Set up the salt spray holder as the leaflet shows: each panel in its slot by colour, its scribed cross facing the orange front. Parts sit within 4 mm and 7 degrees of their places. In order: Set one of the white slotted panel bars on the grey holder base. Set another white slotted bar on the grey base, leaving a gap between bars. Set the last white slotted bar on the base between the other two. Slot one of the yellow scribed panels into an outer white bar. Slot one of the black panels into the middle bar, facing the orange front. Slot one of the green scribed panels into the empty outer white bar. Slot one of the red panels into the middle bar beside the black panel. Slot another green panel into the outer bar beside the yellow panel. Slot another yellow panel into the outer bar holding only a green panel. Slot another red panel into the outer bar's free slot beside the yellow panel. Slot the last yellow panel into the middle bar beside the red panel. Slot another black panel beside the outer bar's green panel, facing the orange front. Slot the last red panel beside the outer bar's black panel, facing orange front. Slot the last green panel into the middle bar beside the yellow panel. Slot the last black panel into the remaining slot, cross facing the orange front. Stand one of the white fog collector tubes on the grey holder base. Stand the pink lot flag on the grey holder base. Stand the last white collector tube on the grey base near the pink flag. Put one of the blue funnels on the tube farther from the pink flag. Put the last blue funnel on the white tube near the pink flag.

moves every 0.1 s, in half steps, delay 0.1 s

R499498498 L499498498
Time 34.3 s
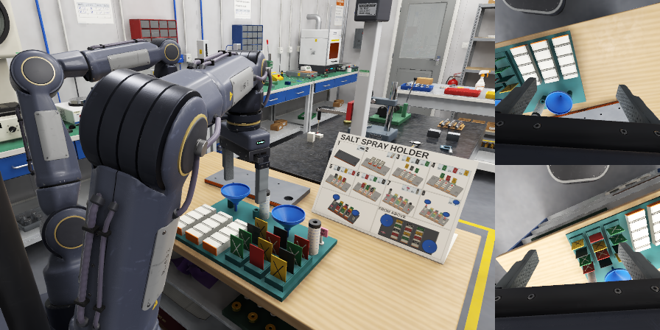C523 R499574397500600500445500584110e479520322 L445571480500600500445500584110e387522428

E510500
E534500
R499500496 E568499
E600498
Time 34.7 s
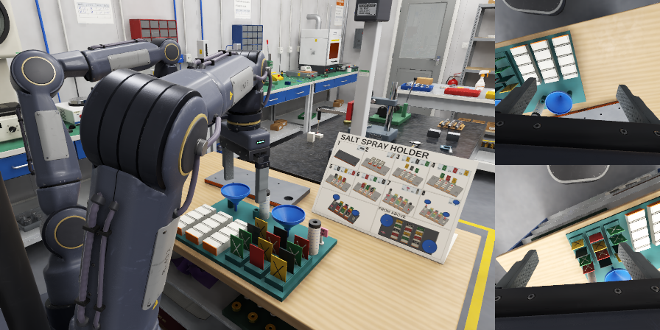C523 R499574397500600500445500584110e479520322 L445571480500600500445500584110e388522428

E622498
E627498
L499498496 E616499
E588499
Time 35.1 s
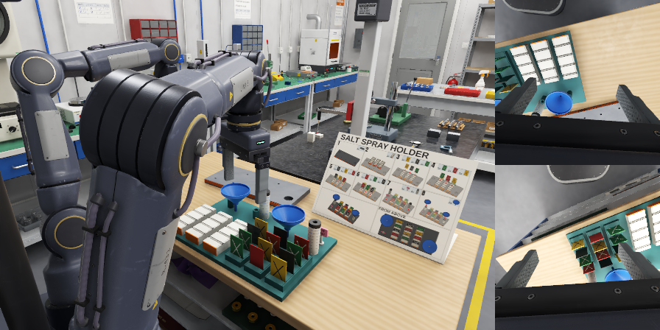C523 R500574397500600500445500584110e479520322 L445571480500600500445500584110e388522428

hold
hold
hold
hold
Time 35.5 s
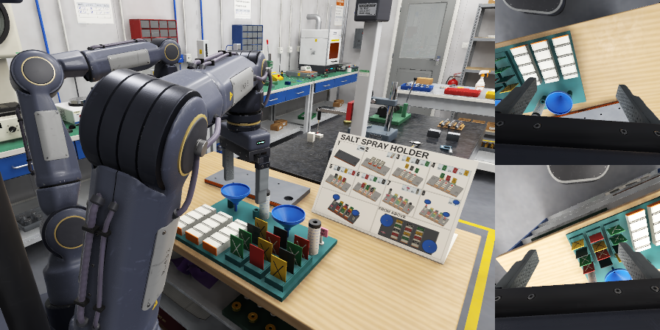C523 R500574397500600500445500584110e479520322 L445571480500600500445500584110e387522428

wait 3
R498496498 L498496498
R498486498e500488500 L498486498e500488500
R498470498e500470500 L498470498e500470500
R498454498e500458500 L498454498e500458500
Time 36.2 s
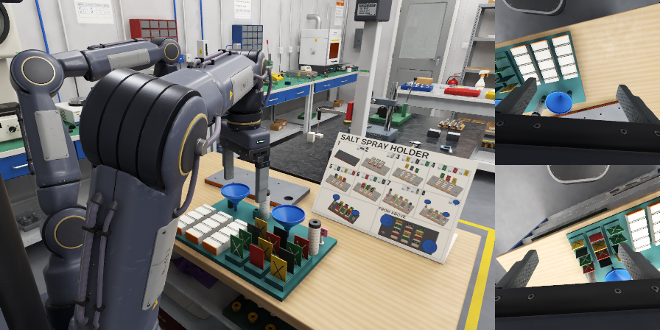C523 R499572397500600499445500584110e479517322 L445569480500600500445500584110e387519428

R498446498e500456502 L498446498e502456500
R498448498e500456502 L500448498e502456500
R498452498e500456500 L501452496e502456500
R500458498e500456500 L499456496e500456500
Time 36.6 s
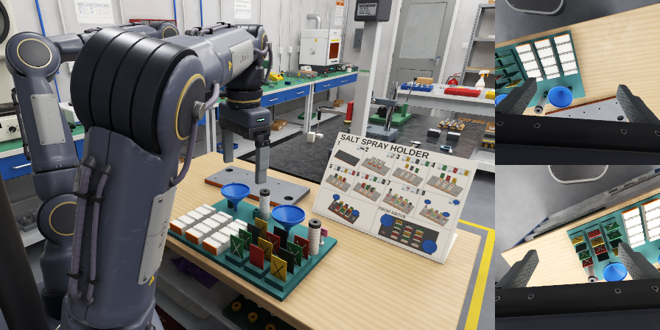C523 R499563397500600500445500584110e478510322 L445560480500600500445500584110e388513428

R500468498e500456498 L498466498e498456500
R498484498e500472498 Le498472500
L498496498
hold
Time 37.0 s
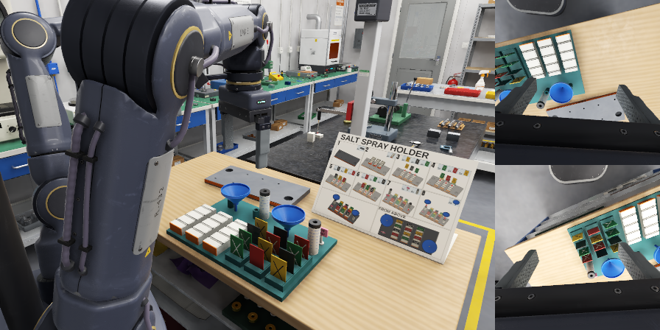C523 R499556397500600500445500584110e479502322 L445554480500600500445500584110e388504428

hold
hold
R499498496
B499502496
B496505489
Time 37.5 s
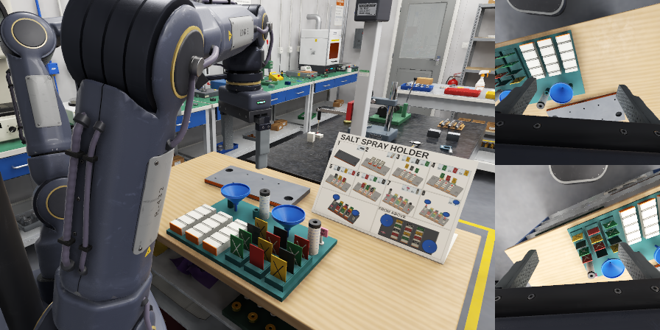C523 R499557397500600500445500584110e479502322 L445554480500600500445500584110e387504428

B493508480
B491511472
B489515464
B486518457
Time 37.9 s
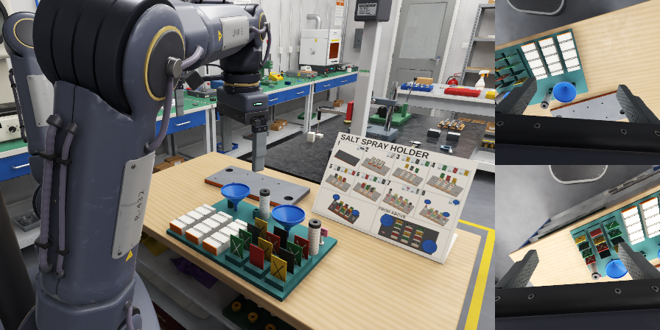C523 R498557394500600500450500587110e473502319 L448554480500600500450500587110e388504430

B484521449
B482524442
B480527436
B479528432
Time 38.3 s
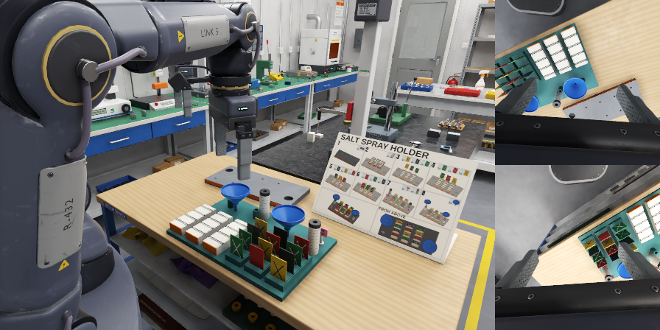C523 R493557385500600500463500593110e458502316 L456553478500600500463500593110e389504438

B478531427
B477532423
B475535418
B474535416
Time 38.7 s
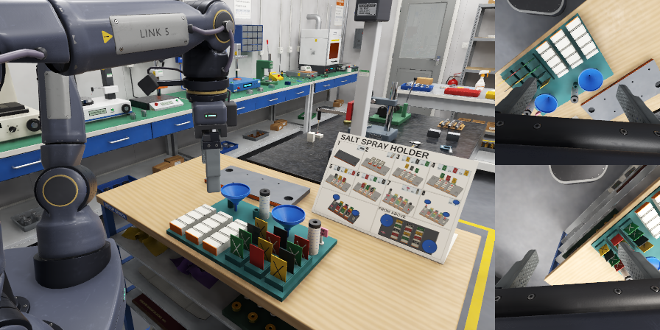C523 R484557375500600500483500599110e435502314 L467554473500600500483500599110e394504448

B474536414
B474537414
B474536416
B474536414
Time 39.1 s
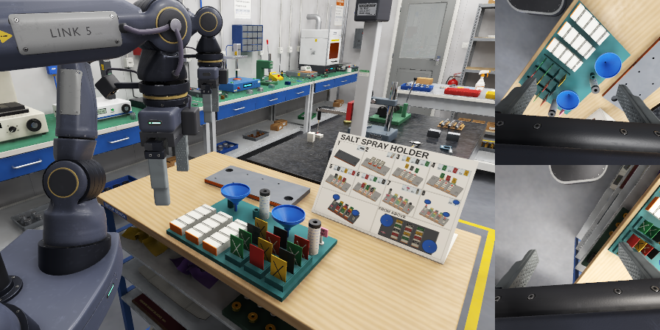C523 R469557364500600500511500599110e401502320 L480554463500600500511500599110e403504460

B475535416
B476534419
B476533422
B478531428
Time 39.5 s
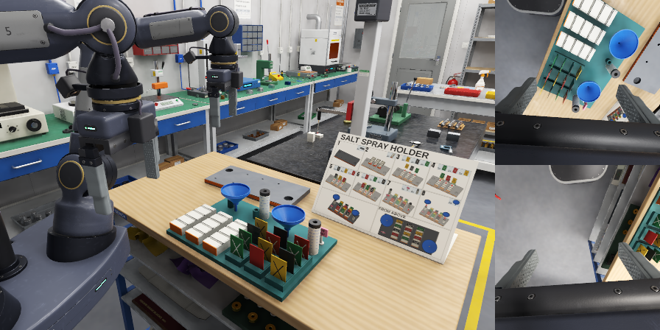C523 R454556358500600500535500594110e378502332 L488554452500600500535500594110e413504467

B479529431
B481526438
B482523444
B484521449
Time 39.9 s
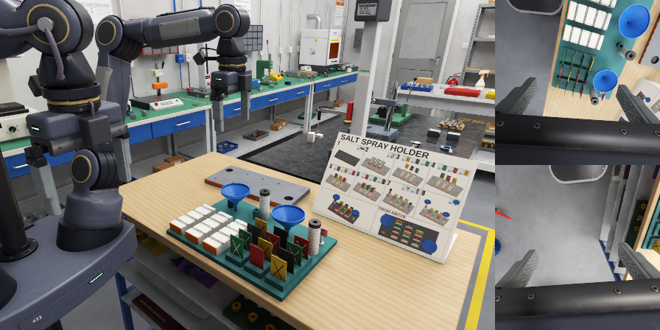C523 R441557357500600500552500585110e362502345 L493554442500600500552500585110e422504472

B487518458
B489515466
B491511472
B494507480
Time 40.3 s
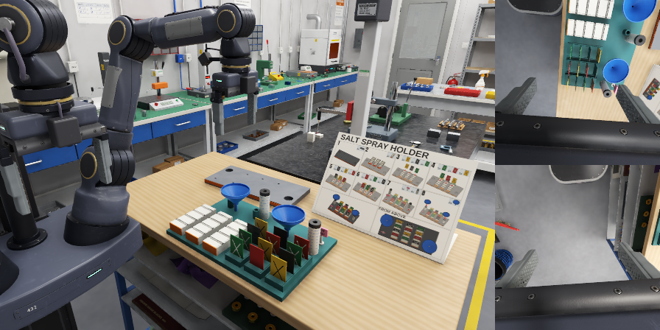C523 R433557357500600500562500578110e354502354 L495554436500600500562500578110e427504473

B496504489
hold
hold
hold
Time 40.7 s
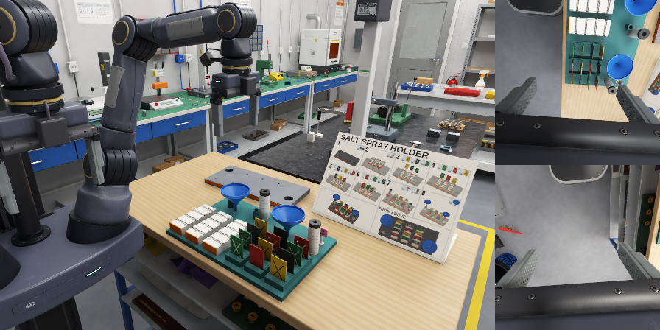C523 R431557357500600500564500577110e353502355 L495554434500600500564500577110e428504473

hold
hold
L494518506500488500460
L492544511500474500460
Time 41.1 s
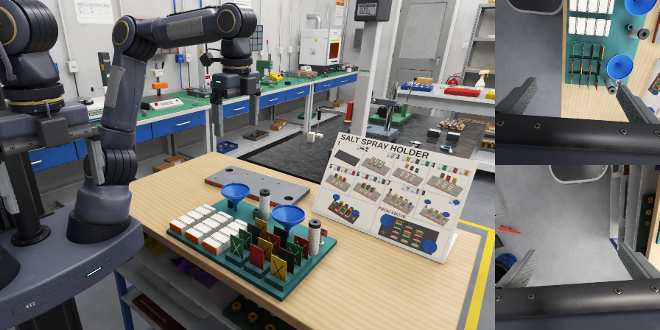C523 R431557357499600500564500577110e353502355 L495554434500600500564500577110e428504474

L490574519500456500460
L487596525500442500460
L484612530500434500473
L486618531501430498500
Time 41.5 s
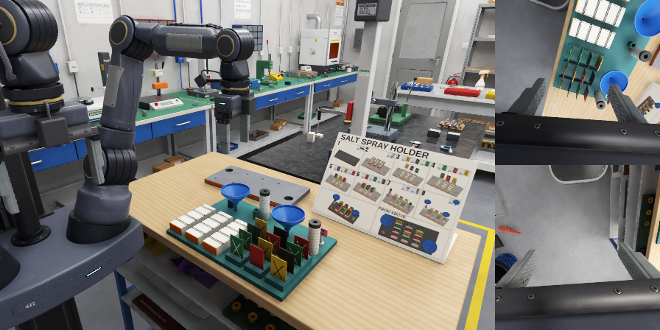C523 R431557357500600500564500577110e353502355 L493568437499600500539500592079e425504475

L485620533501428498500
L483624532498424499500
L483622532498426499500
L486620531501430498500
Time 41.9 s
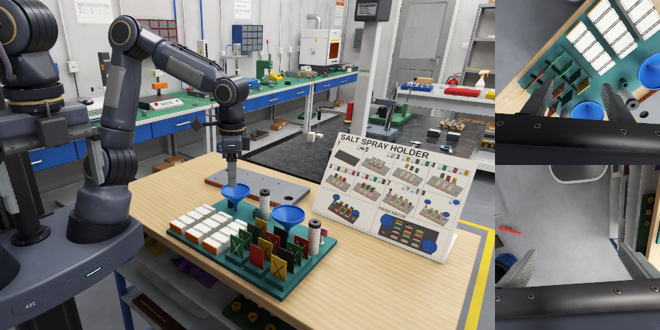C523 R431557357500600500564500577110e353502355 L491594444499600500488500599066e426504475

L486614531501434498500
L486606526499438497500
L487600525498442499500
L490586519500454500500
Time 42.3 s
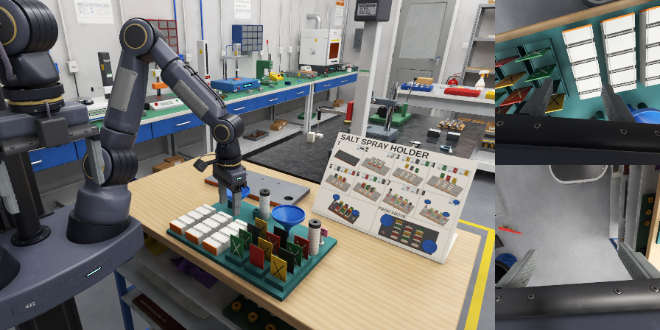C523 R431557357500600500564500577110e353502355 L488622451500600500438500578066e439507469

L492564514500468500500
L493544510501482498500
L495522504501492498500
hold
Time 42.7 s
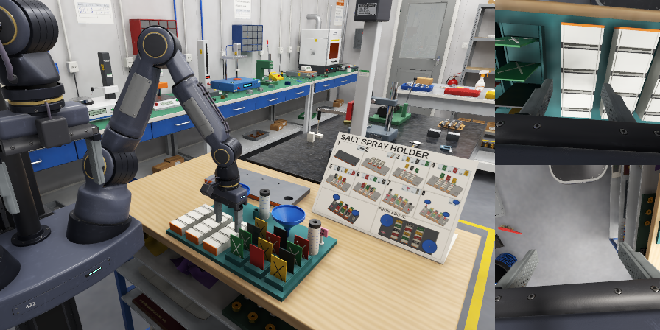C523 R431557357500600500564500577110e353502355 L487635454500600500423500564066e446510466

hold
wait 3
L496496500
hold
hold
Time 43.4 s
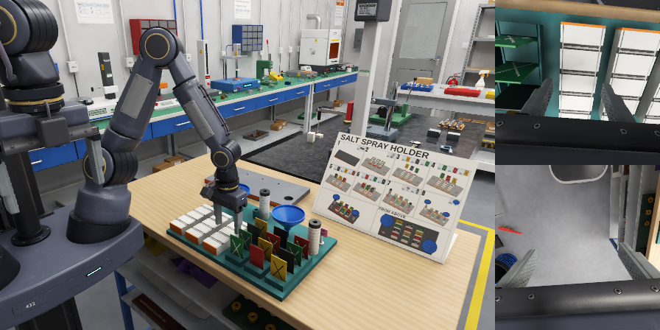C523 R431557357500600500564500577110e353502355 L487635453500600500423500563066e446510466

hold
L497516501
L496532500
L496536500
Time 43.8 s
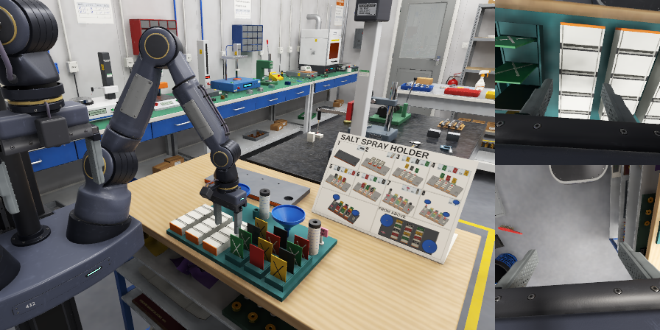C523 R431557357500600500564500577110e353502355 L486637454500600500423500563066e449511465

L497530501
L497522501
L497514501500500500460
L498506499498500499460
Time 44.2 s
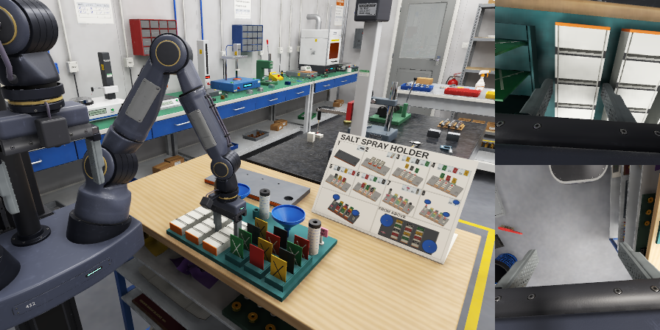C523 R431557357500600500564500577110e353502355 L486643454500600500423500563066e454514463

L498500499498500499460
hold
L497498501500500500460
L497498501500500500490
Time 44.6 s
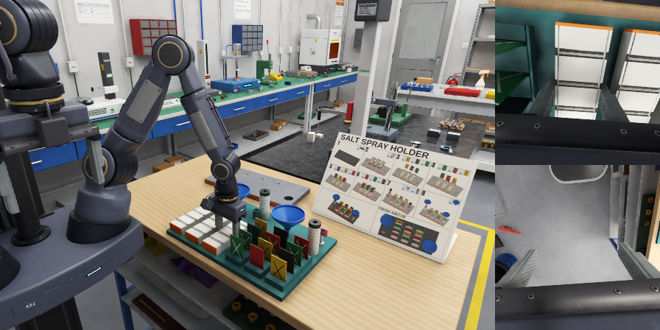C523 R431557357500600500564500577110e353502355 L486644454500600500423500563055e454514463

L497494501500500500490
L498478499500500500490
L498456499
L498428504
L500402509
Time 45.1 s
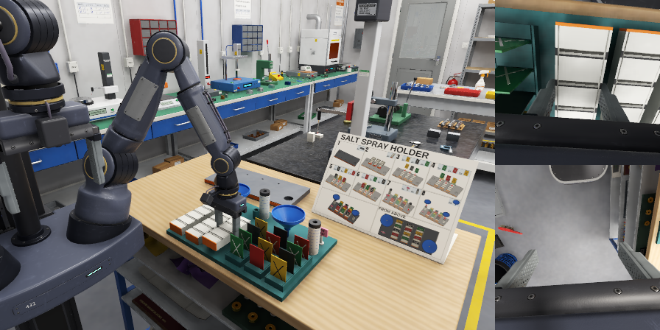C523 R431557357499600500564500577110e353502355 L486636454500600500423500563054e447510466

L508388523
L518390539500498500500
L530404566
L538426589
